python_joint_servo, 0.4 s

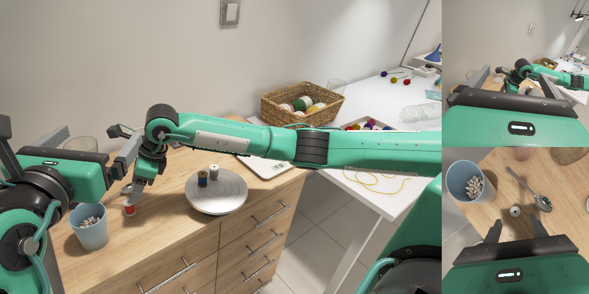R joints 65 -15 -62 60 -129 82 1, 639 258 88, 18 34 -92, 89 -46 0, 62. L joints 15 35 28 131 -94 71 -15, 511 333 346, 74 -67 -7, -67 -74 1, 110. Torso joints 590. Camera 124 394 588, 64 -50 -58, -59 -81 5
right.servo_j([1.143, -0.257, -1.076, 1.047, -2.260, 1.425, 0.013])
right.gripper.move(0.062)
left.servo_j([0.257, 0.606, 0.488, 2.281, -1.634, 1.232, -0.259])
left.gripper.move(0.110)
torso.move(0.590)

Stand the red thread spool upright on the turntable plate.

right.servo_j([1.115, -0.312, -1.111, 0.893, -2.273, 1.311, -0.045])
